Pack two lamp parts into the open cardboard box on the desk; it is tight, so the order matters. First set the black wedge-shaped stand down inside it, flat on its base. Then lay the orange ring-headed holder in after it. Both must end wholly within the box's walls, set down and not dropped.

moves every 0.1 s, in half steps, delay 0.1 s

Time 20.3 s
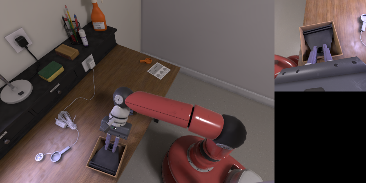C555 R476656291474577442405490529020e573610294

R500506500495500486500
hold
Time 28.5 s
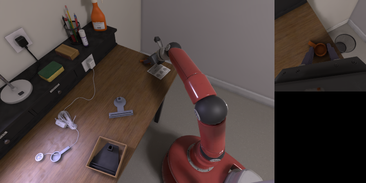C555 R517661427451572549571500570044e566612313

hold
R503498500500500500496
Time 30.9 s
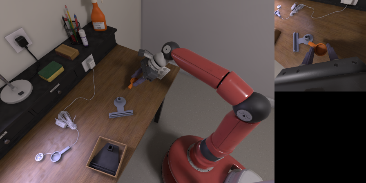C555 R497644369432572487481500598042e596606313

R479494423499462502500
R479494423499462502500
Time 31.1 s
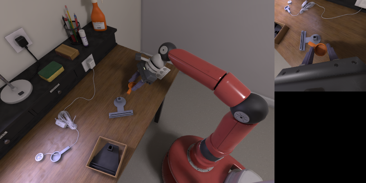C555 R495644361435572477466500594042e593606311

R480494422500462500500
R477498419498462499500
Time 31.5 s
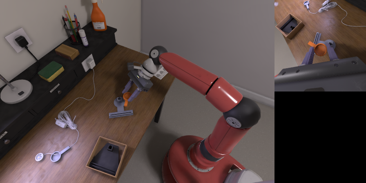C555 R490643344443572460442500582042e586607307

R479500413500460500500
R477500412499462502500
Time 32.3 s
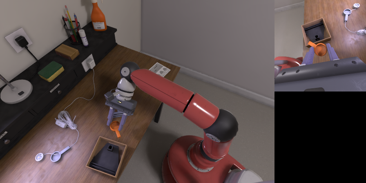C555 R480644310472572437409500541042e568611298

R480502419498464499500e448524480
R482504426498468499500e451524482
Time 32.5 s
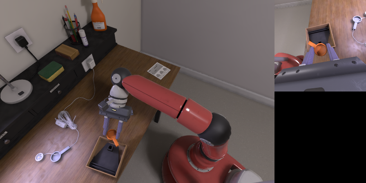C555 R478644301481572434404500528042e563613296

R486506438500474500500e462522485
R488508455499482502500e472516487
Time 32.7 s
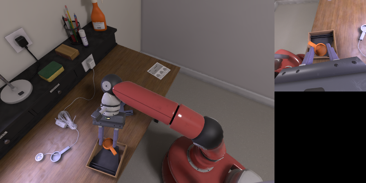C555 R475645290492572431401500512042e558616294

R493512473499490502500
R497512483
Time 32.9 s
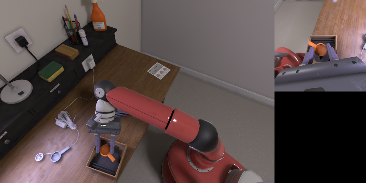C555 R474646286496572431400500506042e555618293

R500508490
R501502496500500500500
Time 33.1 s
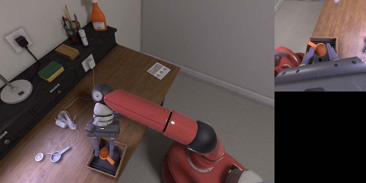C555 R473648283498572431400500503042e554618292

hold
R502498501
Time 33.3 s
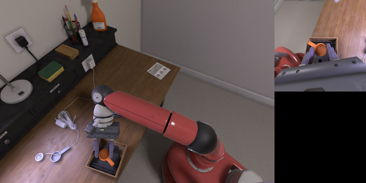C555 R473648282498572431400500503042e554618292

hold
hold
R503506500
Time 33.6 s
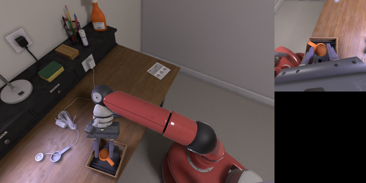C555 R472648282498572431400500503042e554618292

R504516498
R504528498
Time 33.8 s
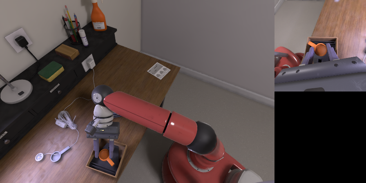C555 R472649282498572431400500503042e554618292

R504534501
R504534501
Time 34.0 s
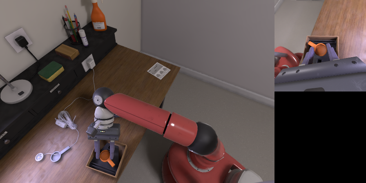C555 R473652282498572431400500503042e555618291

R503528500
R503518500
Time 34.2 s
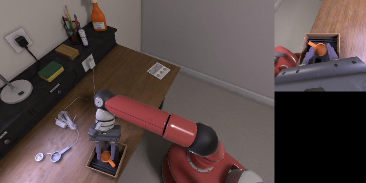C555 R473656282498572431400500503042e555618290

R502510501
hold
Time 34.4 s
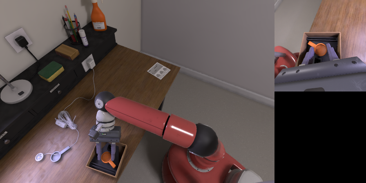C555 R473658282498572431400500503042e555618290

hold
R503498500500500500510
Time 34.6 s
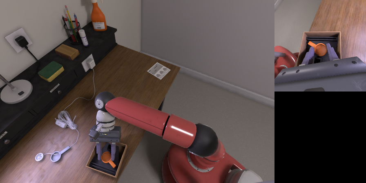C555 R473658282498572431400500503042e555618290

R501498498500500500506
hold
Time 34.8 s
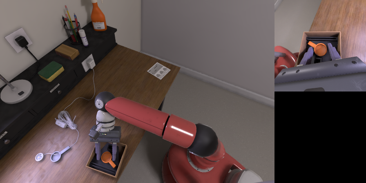C555 R473659282498572431400500503051e555618290

R503490500
R504482501
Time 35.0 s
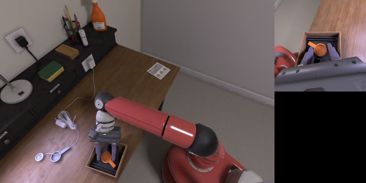C555 R473659282498572431400500503048e555618290

R506466502500502500500
R512452501499506502500e519488511
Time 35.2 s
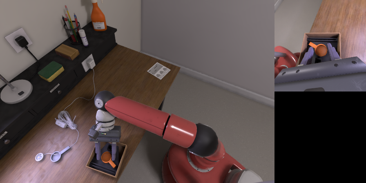C555 R473657282498572431400500503048e555618290

R525436503499514502500
R535428506499522502519
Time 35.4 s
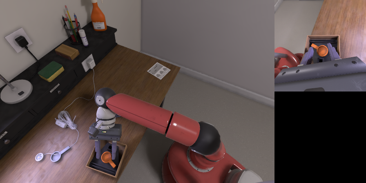C555 R474652282497572431400500505048e557617291

R541430505497524500500
R543438506497524500529
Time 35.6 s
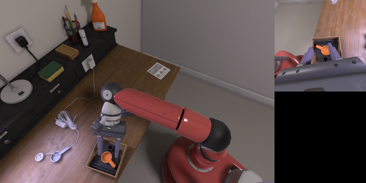C555 R478643283489571431401499515058e563614292

R534454505498520499500
R522470504500514500500
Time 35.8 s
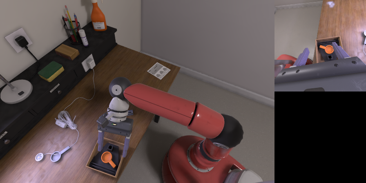C555 R482637284483571431403500523080e571611294

R510488500
hold
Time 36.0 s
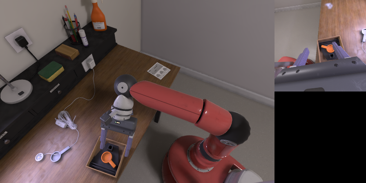C555 R484635284481571432404500527080e576609296

R502498501
hold
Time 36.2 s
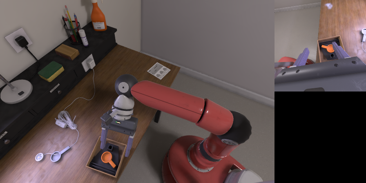C555 R484635284481571432404500527080e577609296

hold
R503498500
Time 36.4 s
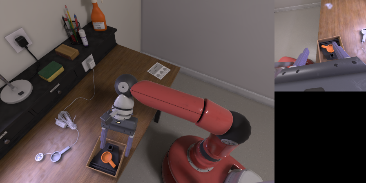C555 R484635284481571432404500527080e577609296

hold
hold
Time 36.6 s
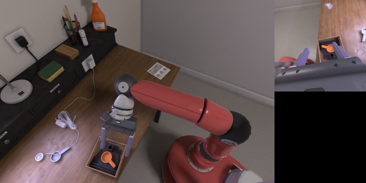C555 R484635284481571432404500527080e577609296

hold
hold
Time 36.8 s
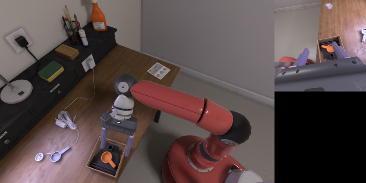C555 R484635284481571432404500527080e577609296

hold
hold
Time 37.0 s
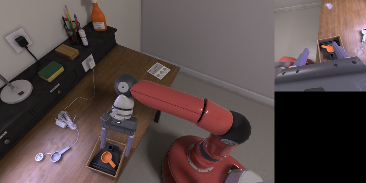C555 R484635284481571432404500527080e577609296

done
